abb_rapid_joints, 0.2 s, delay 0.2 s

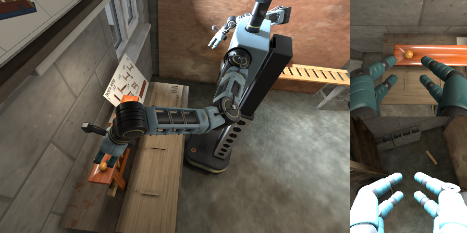R joints 84 139 -109 142 -109 46 -83, 270 -438 1022, 45 0 -89, 0 -100 0, 19, tips 18 -18 131, 19 18 131, -19 17 131, -19 -17 131. L joints 96 95 -67 58 -95 86 -113, 374 746 1241, 48 13 -87, 27 -96 0, 39, tips 18 28 131, 19 -27 131, -19 -28 131, -19 28 131. Torso joints 818. Base. Camera 111 890 1742, 18 -58 -80, -93 -37 5
T_ROB_R: MoveAbsJ [83.8,138.7,-108.8,142.1,-108.7,46.0,-83.2], vmax, fine, tool0;
T_ROB_R: g_MoveTo 19.2;
T_ROB_R: Set_thumb [18.3,-17.8,131.5];
T_ROB_R: Set_index [18.6,17.5,131.3];
T_ROB_R: Set_middle [-18.6,17.3,131.1];
T_ROB_R: Set_ring [-18.6,-17.4,130.9];
T_ROB_L: MoveAbsJ [96.0,94.8,-67.1,57.8,-94.6,86.3,-113.0], vmax, fine, tool0;
T_ROB_L: g_MoveTo 38.7;
T_ROB_L: Set_thumb [18.3,27.6,131.3];
T_ROB_L: Set_index [18.6,-27.4,131.0];
T_ROB_L: Set_middle [-18.6,-27.7,131.3];
T_ROB_L: Set_ring [-18.6,27.8,131.2];
Set_torso [818.1];
Set_base [0.0,0.0,0.0];

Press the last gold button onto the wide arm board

Stop;
